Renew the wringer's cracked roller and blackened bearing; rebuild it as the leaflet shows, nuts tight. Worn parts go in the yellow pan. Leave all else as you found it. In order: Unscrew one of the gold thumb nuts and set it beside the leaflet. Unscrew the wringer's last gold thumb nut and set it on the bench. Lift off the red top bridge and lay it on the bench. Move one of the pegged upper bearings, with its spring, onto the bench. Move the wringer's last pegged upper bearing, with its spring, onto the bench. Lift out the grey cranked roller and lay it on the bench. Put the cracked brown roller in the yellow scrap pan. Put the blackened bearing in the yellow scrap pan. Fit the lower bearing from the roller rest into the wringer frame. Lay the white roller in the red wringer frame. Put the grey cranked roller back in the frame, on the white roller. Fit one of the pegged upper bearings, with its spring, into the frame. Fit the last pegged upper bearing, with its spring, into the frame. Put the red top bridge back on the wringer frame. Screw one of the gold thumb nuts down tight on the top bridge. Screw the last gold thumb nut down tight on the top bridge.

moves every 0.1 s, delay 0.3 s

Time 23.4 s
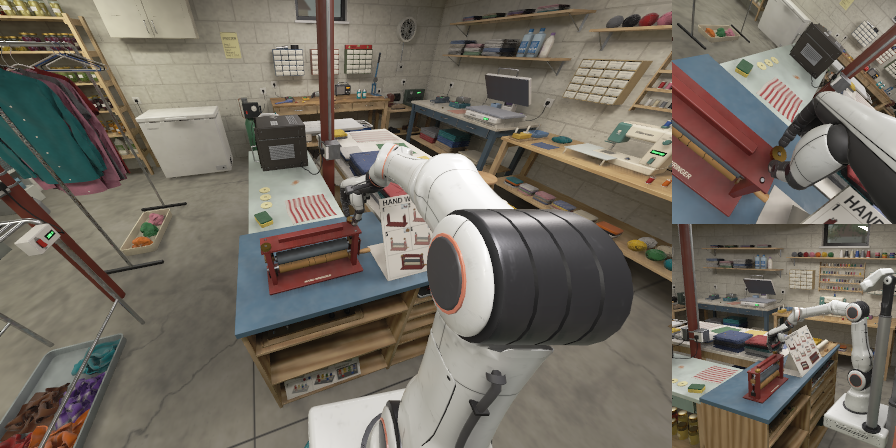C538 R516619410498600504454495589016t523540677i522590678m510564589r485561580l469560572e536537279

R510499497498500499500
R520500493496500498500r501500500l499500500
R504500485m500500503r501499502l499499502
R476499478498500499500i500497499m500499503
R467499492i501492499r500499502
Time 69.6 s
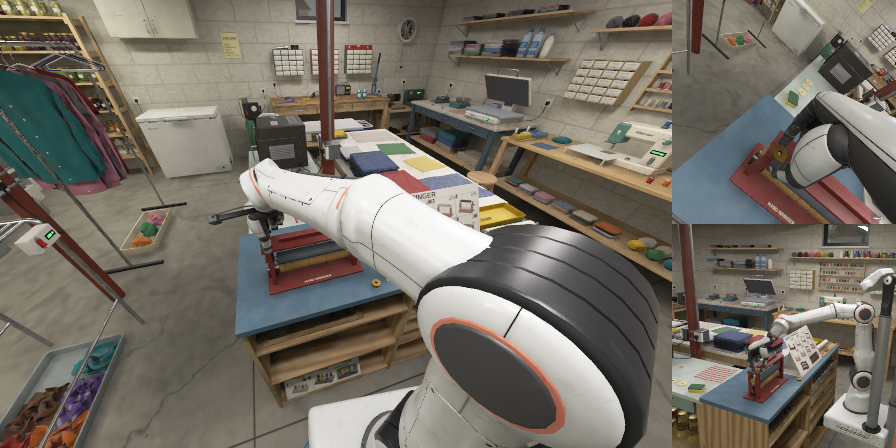C538 R449618376500600500454500589014t522541677i522590679m509562606r486557593l469555584e532536269

R501499499500499500500t501516496i502485496
R501498499500492500500i502485496m500500495r500500496l501501496
R501498499500484500500i502484495m500500495r500500496l501501497
R501499499500480500500r500500496l501501497
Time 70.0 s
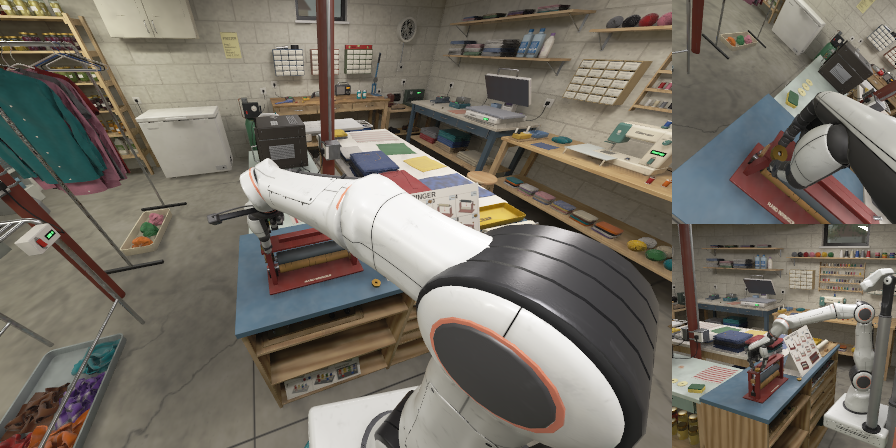C538 R449618376500600500454500589012t521542677i522588678m509562603r486557592l470556582e532536269

R501499499500478500500t502515496m500500496r500501496l500501497
R501499499499477501500m500500496r499501496l500501497
R501498500499479501500m500500496r499501496l500501497
R501497500500485501500m500500496r499501497l500501497
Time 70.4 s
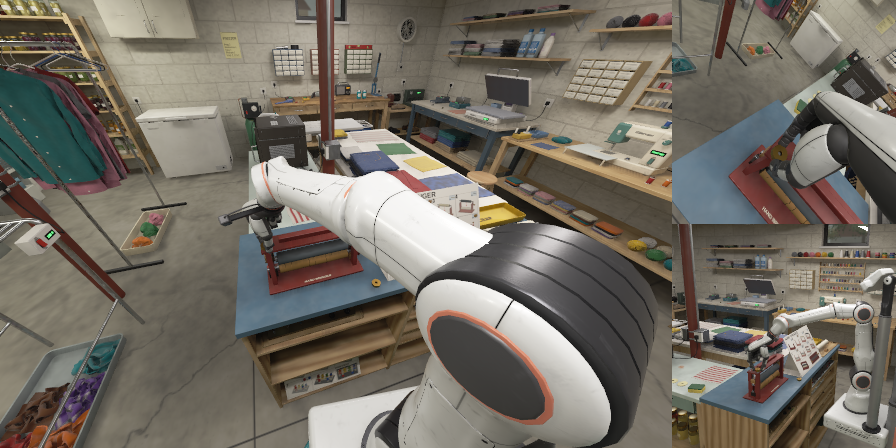C538 R449618376501600501437500578011t521543677i522588678m509562597r486557586l470557578e532536270

R501496499500493501500
R502496499499498501500m500501497r500502498l500501499
hold
Rm499502499r500502499
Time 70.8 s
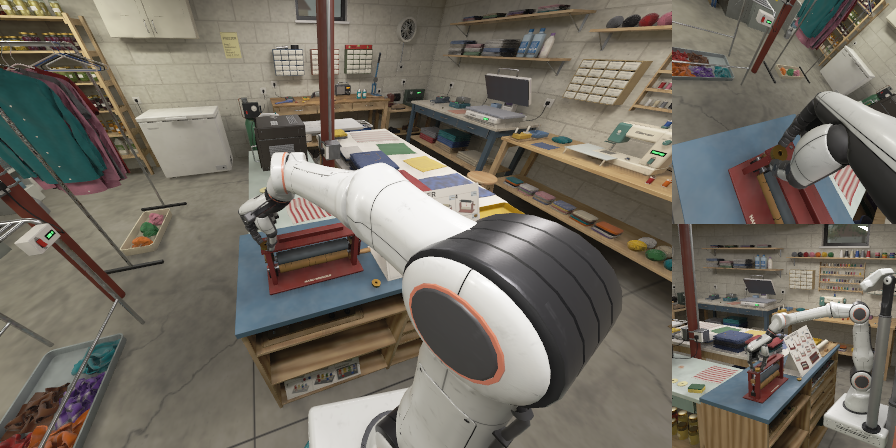C538 R448618376501600501416500555011t522543677i522588678m510562592r486558582l469559574e530536274

hold
hold
hold
hold
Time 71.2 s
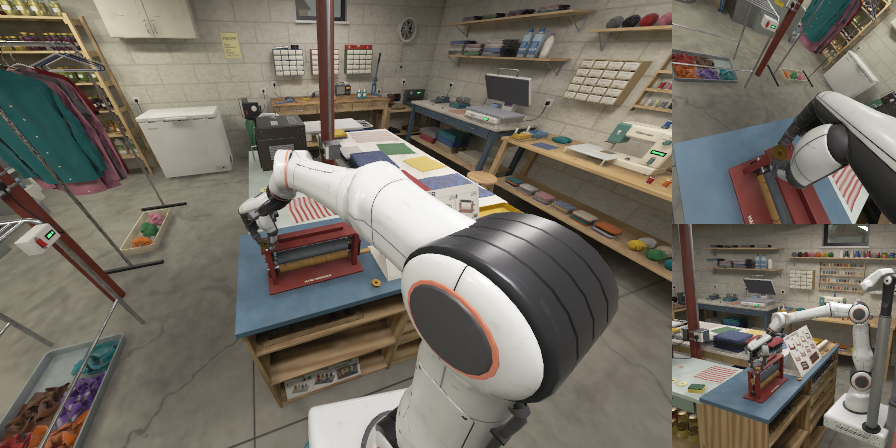C538 R449617376500600500415500553012t522543677i522588678m509563589r486560580l469560573e530536274

R500487499500501500500
R499478498500504500500
R497482495500511500500
R494495493500519500500
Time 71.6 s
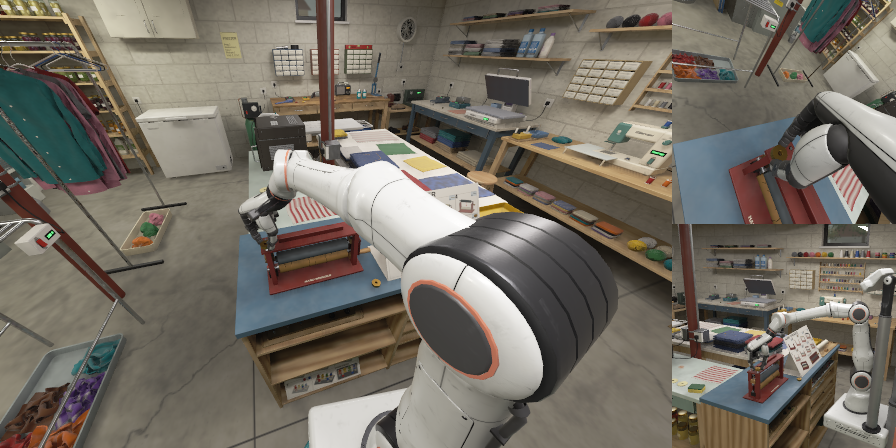C538 R449617376500600500416500554012t522543677i522588678m509564589r486561580l469560573e530536274

R492503492500522500500
R492508492501522499500
R492509492501522499500
R492509492501522500500
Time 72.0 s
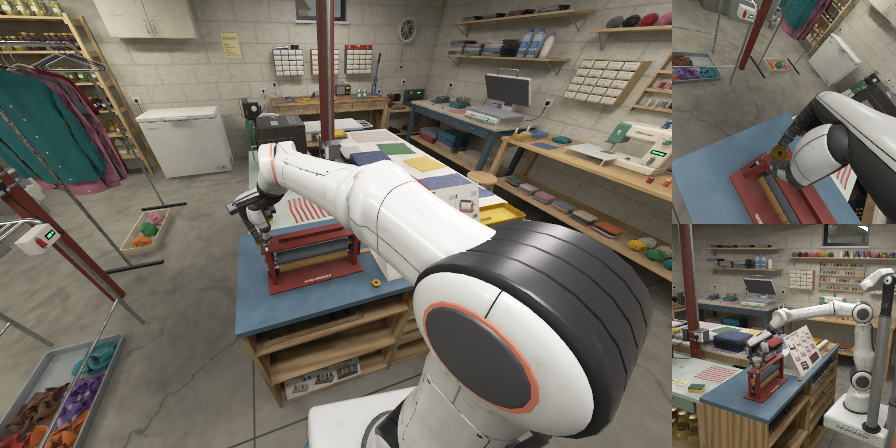C538 R447611374500600500426500567012t522543677i522588678m509564589r486561580l469560573e532536271

R492510492501522500500
R491511491500524499500
R490512491500526499500
R489512491501528499500
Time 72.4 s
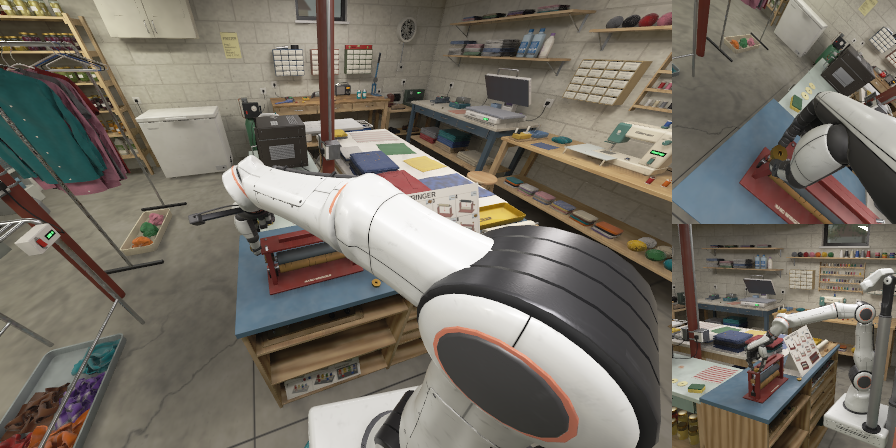C538 R443616371500600500457500590012t522543677i522588678m509564589r486561580l469560573e532536269

R489514490500529499500
R489514490500530499500
R489516490500529499500
R489523490500529499500
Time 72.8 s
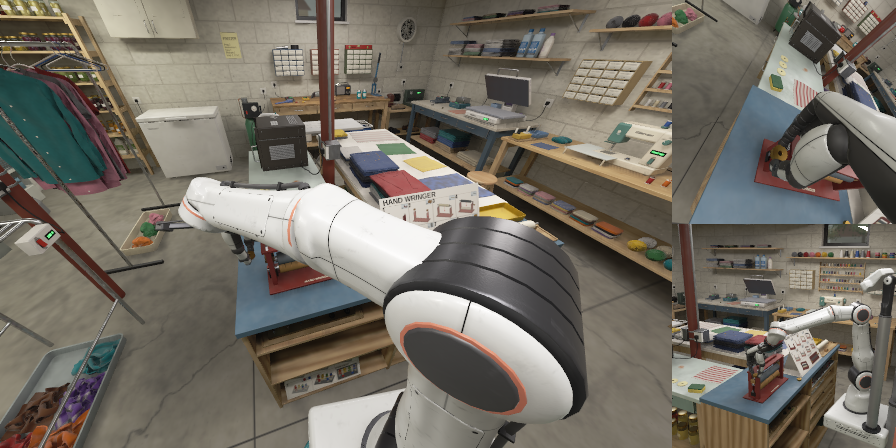C538 R438621367499600501497499600012t522543677i522588678m509564589r486561580l469560573e526537272

R490532491499527499500
R493544493499520499500
R497554497499510499500
R501553498499504499500
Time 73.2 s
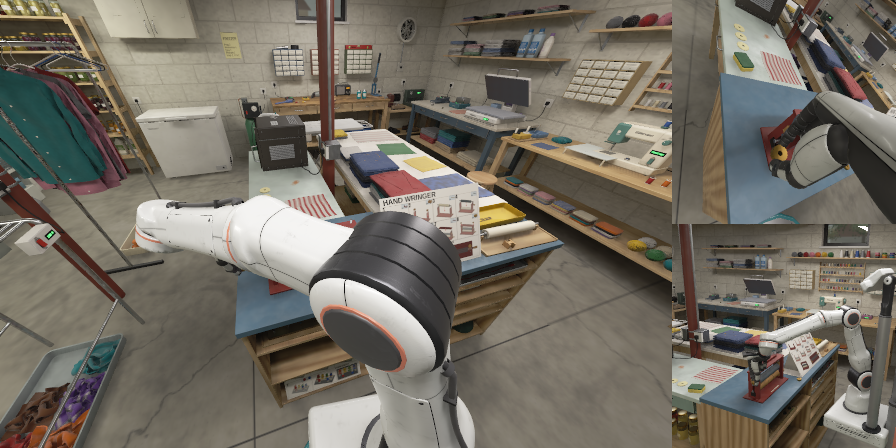C538 R432629364499600502541499591012t522543677i522588678m509564589r486561580l469560573e513540278

R502542499
R501526499
R501510499
R501500499
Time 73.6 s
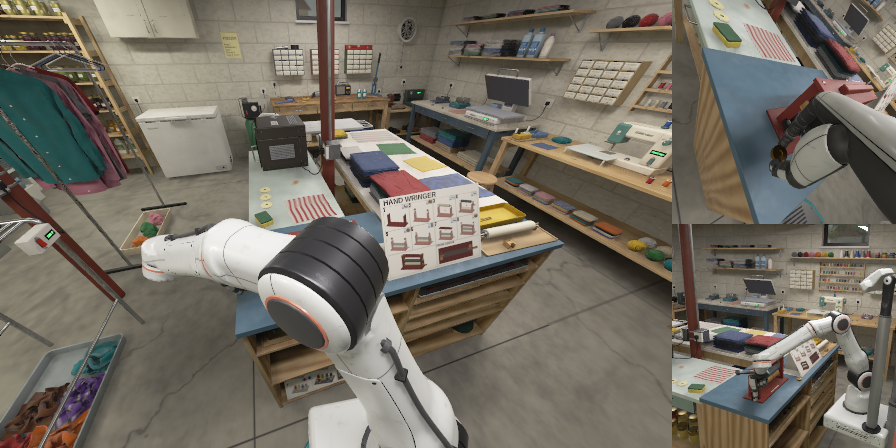C538 R431652362501600501555499584012t522543677i522588678m509564589r486561580l469560573e500546284

hold
hold
R501504499
R501511499500499501500
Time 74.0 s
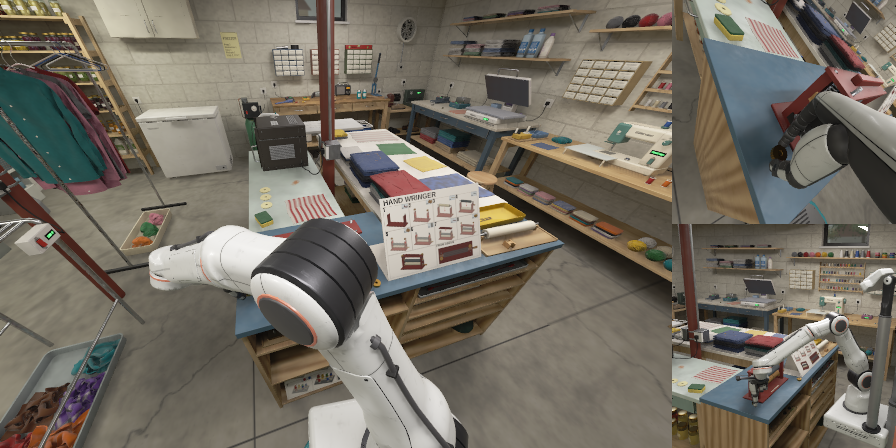C538 R431656362501600501554499584012t522543677i522588678m509564589r486561580l469560573e498547286

R501514499
R501511499
R501506499
R501502500t500514496i502486496
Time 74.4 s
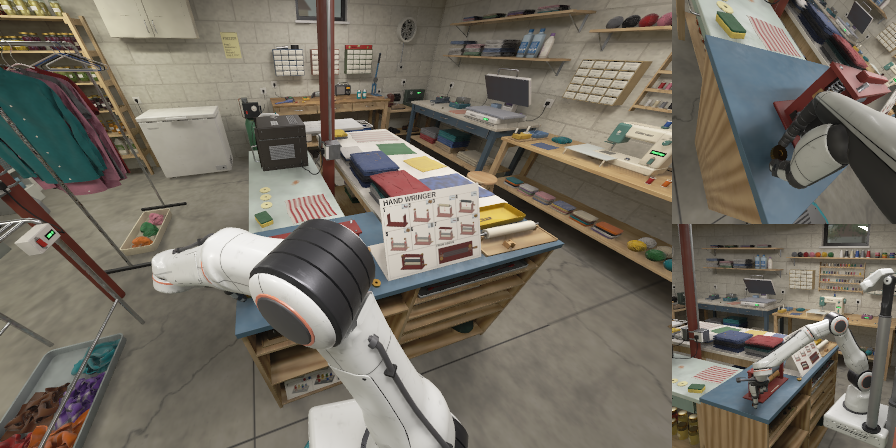C538 R431660362500600501553499585012t522543677i522588678m509564589r486561580l469560573e497548286

Rt500507498i501493498
Rt501500500i500501500
Rt500499500
Rt500498500i500501500
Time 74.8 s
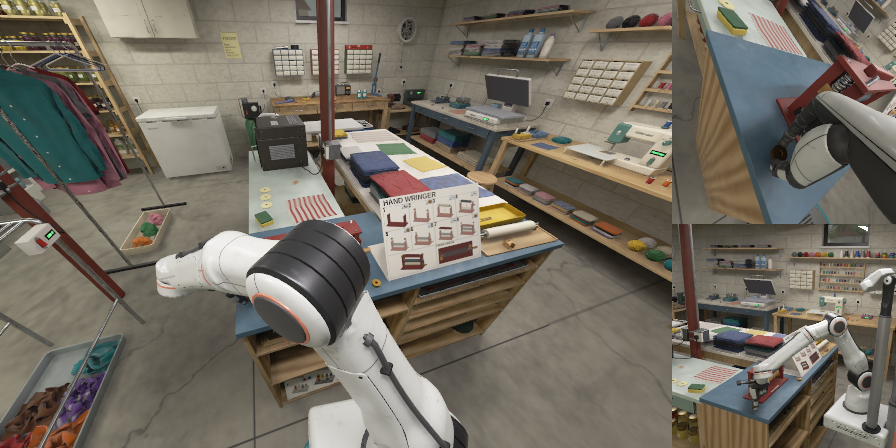C538 R431663362500600501553499585013t522542677i522588678m509564589r486561580l469560573e496548287

Rt500498500i500501500
Rt500497500i499503500
Rt500493500i500509500m500501504r500498505l500500503
Rt500495500i500508500m500498509l501497507
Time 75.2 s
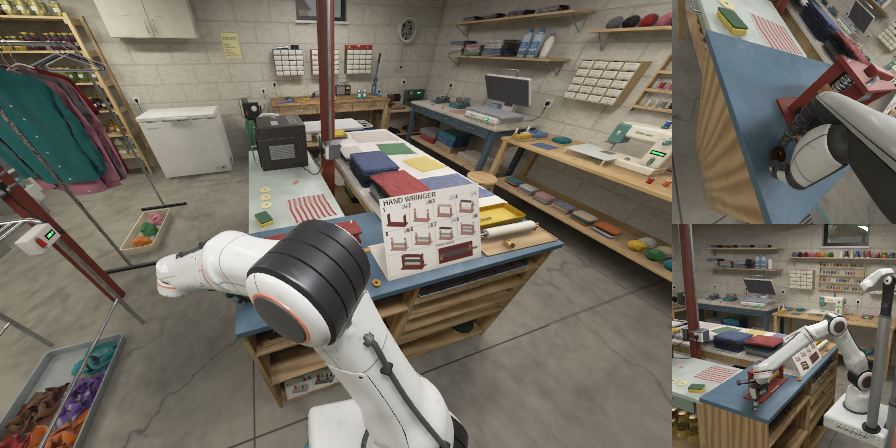C538 R431663362500600501553499585016t522540677i522590678m509564589r486561580l469560573e496548287

Rm500495509r500496506l502495506
Rm500498508r500498507l501498506
Rm500502505r500499506l500499505
Rm500502505r500501505l500500504
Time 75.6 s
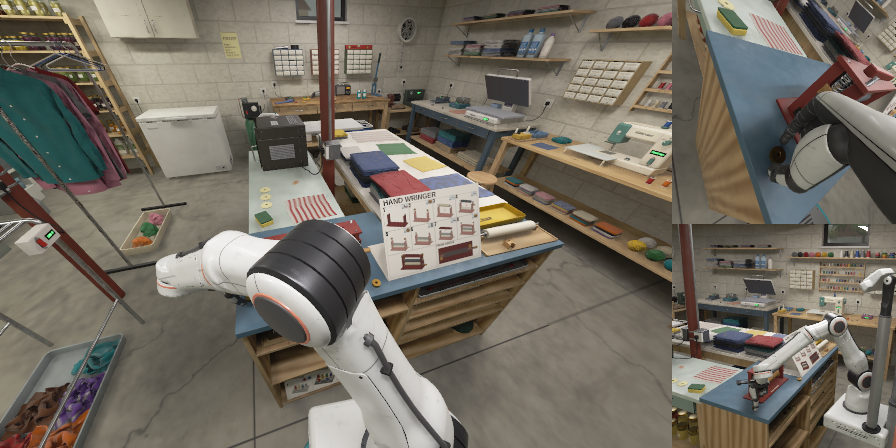C538 R431663362500600501553499585026t522534677i522599678m509563596r486559585l469557578e496548287

Rr500500503
Rr500500502
Rm500500502
hold
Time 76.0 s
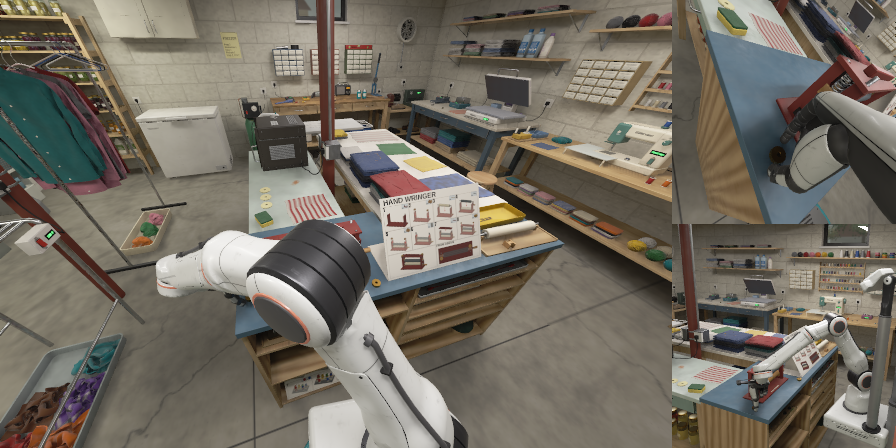C538 R431663362500600501553499585026t522534677i522599679m509562603r486557592l469555584e496548287

hold
R501489499t500495500i500505500
R501474499t500494500
R501460500
R501452500
R501448500
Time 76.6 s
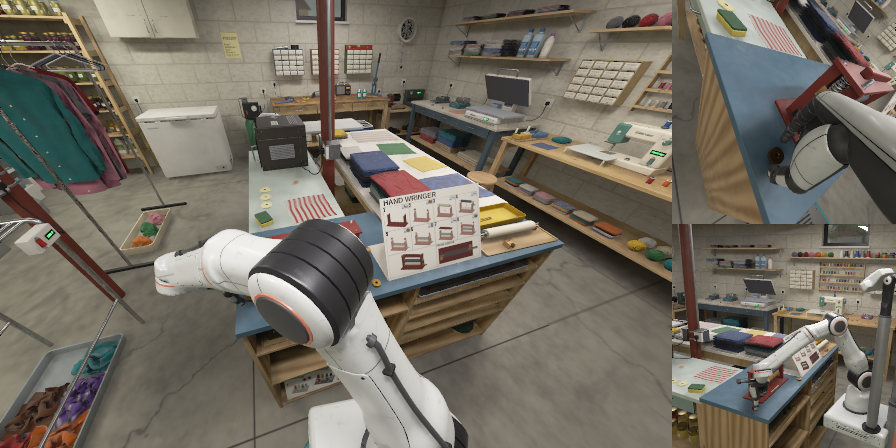C538 R431659362500600501553499585030t522531677i522602679m509562606r486557594l470555584e497548286

R501448500
R501448500
R501447500
R501452499
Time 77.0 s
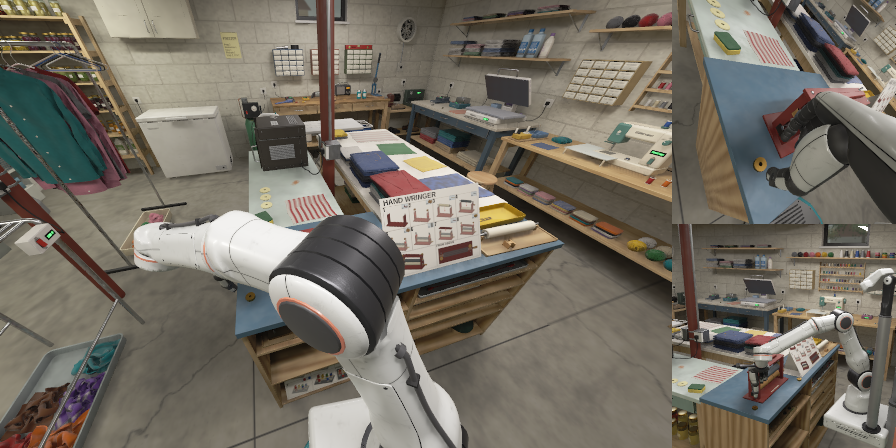C538 R431638362499600501553499584034t522528677i522604679m509562606r486557594l470555584e503544283

R501459499
R501474500
R501489500
hold
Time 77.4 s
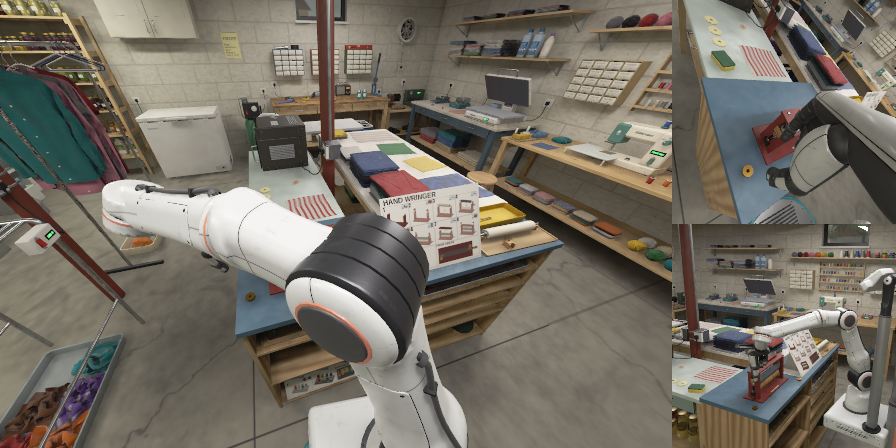C538 R431617362499600501554500584034t522528677i522604679m509562606r486557594l470555584e507542280

R501500500
hold
Rt500498500i500504500m500500501
Rt500488502i501515502m499500517
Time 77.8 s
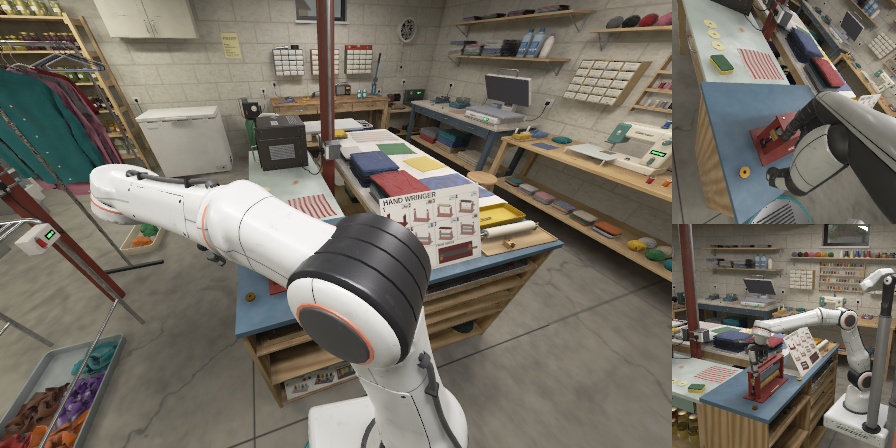C538 R431612362500600501554499584034t522528677i522604679m509562606r486557594l470555584e508542280

Rt500473502i503528502m497523551
Rt500466499i507533499m499556565
Rt500471496i508525496m500574545
Ri508514497m503561517
Rm502532502
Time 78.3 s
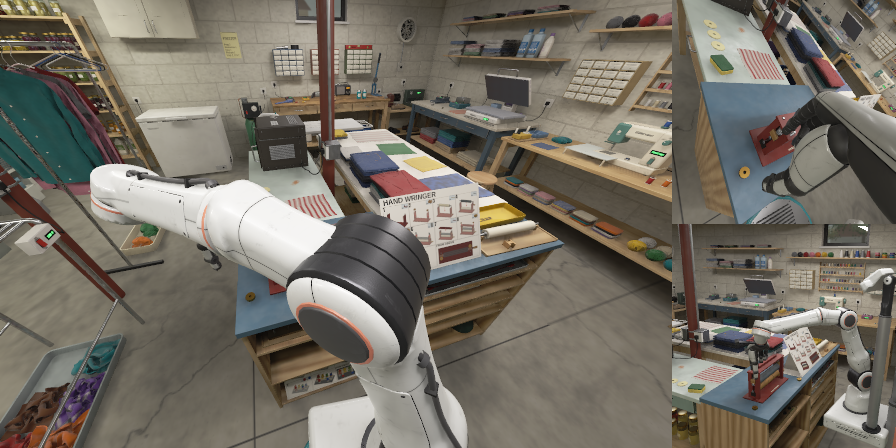C538 R431612362500600501554499584074t521507679i524629681m507574647r486557594l470555584e508542280

Rm501512500
Rt500499500
hold
hold
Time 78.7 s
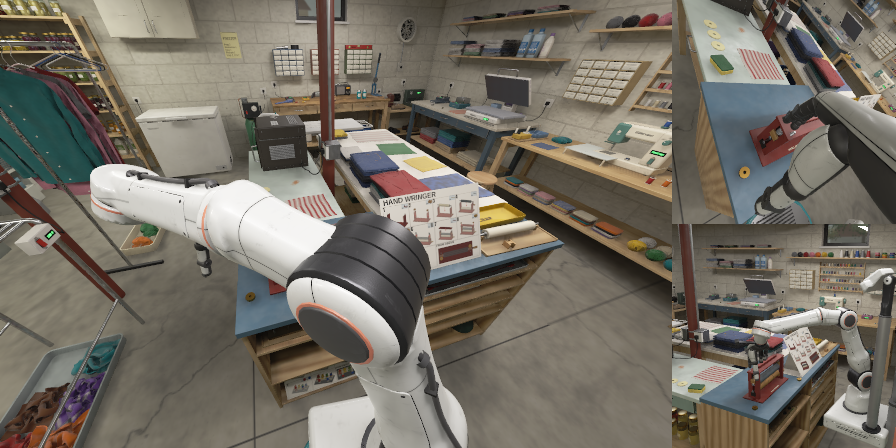C538 R431612362500600501554499584137t521485675i533648677m509647678r486557594l470555584e508542280

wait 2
R516492509500493500500t500508501i500494501m500498499
R532485519500485500500t500513501i500488501m500492499
R546480526500479501500t500516501i500486501m500488500
R553480530500475501500t500513500i500488500m500487500
R558484533501474501500t500514500i500489500m500487500
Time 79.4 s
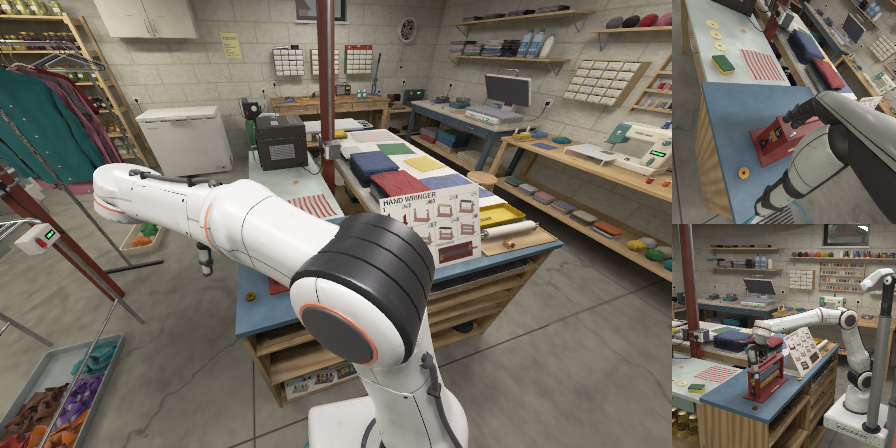C538 R434611364500600501550499587137t521486676i534646677m509648678r486557594l470555584e511541280

R558492534501474501500t500514500i500489500m500488500
R554501532502476500500t500515500i500489500m500488500
R549508528502478500500t500512500i500489500m500488500
R545511525501481501500t500510500i500489500m500488500
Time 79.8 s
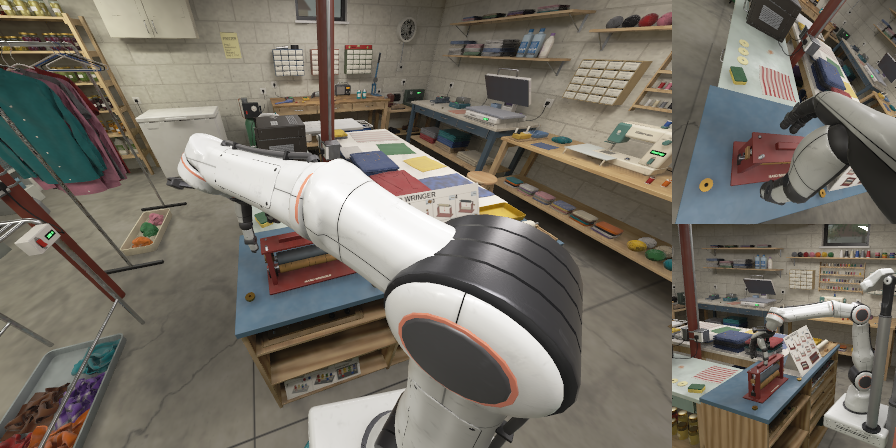C538 R454604376500600499516501599103t522506676i533628678m509632677r486557594l470555584e529536272

R540510523502483501500t500508500i500488500m500488500
R529507517502488500500t500508500i500488500m500488500
R515502508t500508500i500487500m500488500
R505500501t500509500i500493500m500488500
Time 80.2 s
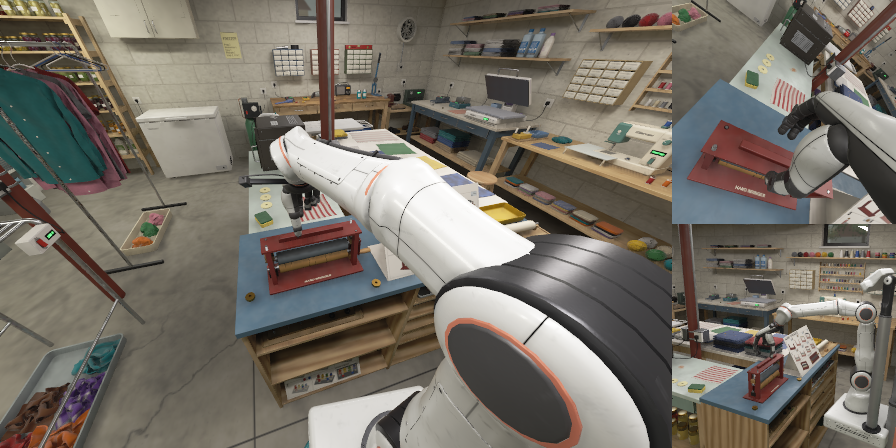C538 R475607389500600498480502598071t521523676i533613678m509615678r486557594l470555584e534536267

Rt500508500i500494500m500495500
R501499499501500500500t500502500i500496500m500495500
Rt500498500i500499500m500500501
Rt500503499i500497499m500497499r500500499
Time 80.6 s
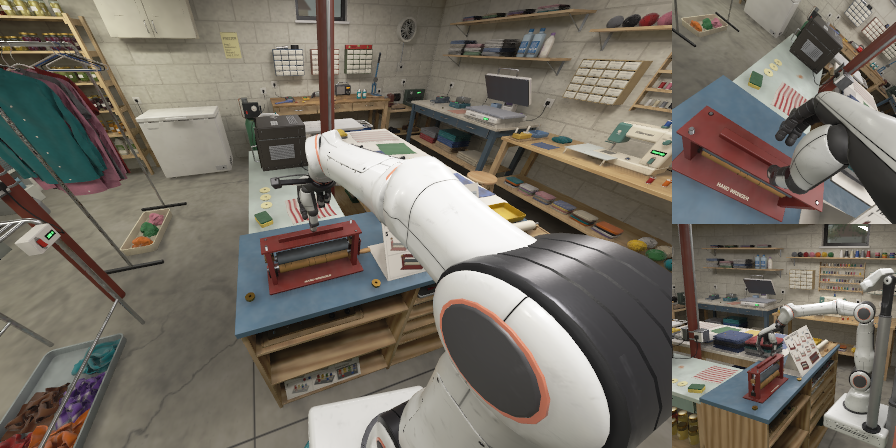C538 R483609393500600499470501595045t521533677i533598678m509599678r486557594l470555584e535536268

R500506499t500501500i500499500m500499500r499500500
R500517499t501510498i500494499m500495498r500500498l501500499
R500523499t502519495i499490497m500491497r500500496l501501496
R500520499t500501500i500501500m500499500r500500501l500500501
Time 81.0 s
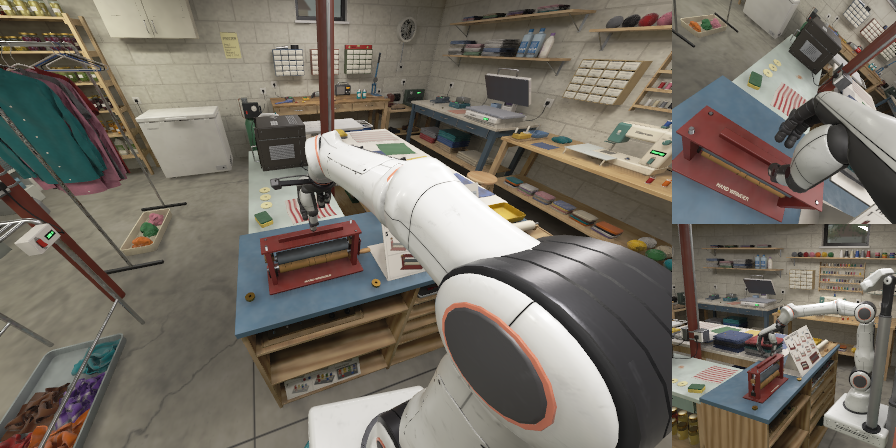C538 R483609393500600500469500595038t521536676i533595678m509596678r486557593l470555584e535536268

R500512499t499492502i501506501m500504502
R501505499t498488503i501507502
hold
R501499500m500501500
